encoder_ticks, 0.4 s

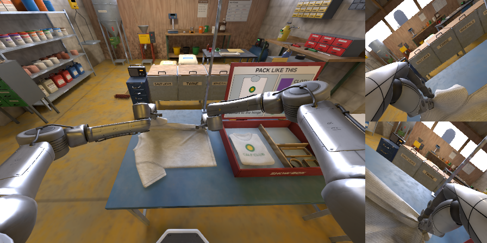R joints 84 42 -104 84 -150 44 -81, 753 -145 47, 25 1 -97, 97 2 25, 0, tips 17 43 135, 25 54 136, 4 52 135, -11 51 132. L joints 58 48 -73 97 19 -60 83, 769 187 116, 25 0 -97, -97 -3 -25, 0, tips 17 -42 134, 26 -55 136, 3 -51 135, -11 -49 131. Torso joints 702. Base. Head 0 42. Camera 141 0 647, 74 0 -67, 0 -100 0
2999,2524,868,2998,344,2554,1124,0,17,43,135,25,54,136,4,52,135,-11,51,132,2706,2597,1215,3149,2259,1366,2991,0,17,-42,134,26,-55,136,3,-51,135,-11,-49,131,702,0,0,2048,2047,2526

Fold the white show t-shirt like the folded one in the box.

3082,2486,731,3020,324,2537,1276,0,23,84,113,19,30,124,6,40,129,-11,52,132,2682,2616,1218,3208,2213,1338,3021,0,22,-81,114,19,-31,124,6,-41,128,-11,-52,132,703,0,0,2048,2046,2526
